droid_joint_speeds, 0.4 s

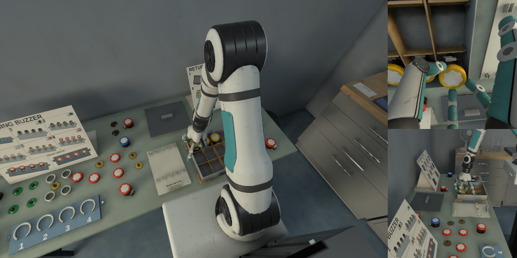R joints 4 33 130 27 12 -66, 475 -4 871, 12 8 -99, 80 58 15, 51, tips 0 -31 147, 105 -34 135, 20 28 147, -20 28 147, -106 -34 136. Torso joints 752. Base. Camera 11 163 1687, 54 -19 -82, -33 -95 0

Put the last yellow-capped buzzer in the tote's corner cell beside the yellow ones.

[0.00, 0.04, -0.01, 0.07, -0.03, -0.07, 0.66, 0.000, -0.012, 0.003, 0.000, 0.000, 0.000, 0.005, 0.008, 0.002, -0.004, 0.008, 0.002, 0.008, 0.003, 0.009, 0.000, 0.000, 0.000, 0.000]
